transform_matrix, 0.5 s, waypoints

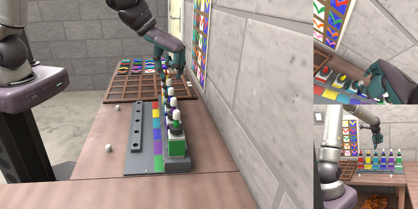R 630 38 160, 1 1 -100, 97 25 1, 14, tips 15 26 124, 16 68 126, 7 44 70, -9 40 63, -22 40 56. Base. Camera 797 -510 370, -32 82 -47, 94 34 -4
matrix: -0.253 0.967 0.008 0.630 0.967 0.253 0.010 0.038 0.008 0.010 -1.000 0.160; gripper: 0.014; thumb: 0.015 0.026 0.124; index: 0.016 0.068 0.126; middle: 0.007 0.044 0.070; ring: -0.009 0.040 0.063; little: -0.022 0.040 0.056
base: 0.000 0.000 0.000

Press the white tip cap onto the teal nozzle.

matrix: -0.252 0.968 -0.016 0.646 0.966 0.253 0.057 0.043 0.060 -0.001 -0.998 0.156; gripper: 0.015; middle: 0.006 0.044 0.073; ring: -0.010 0.040 0.066; little: -0.021 0.040 0.059
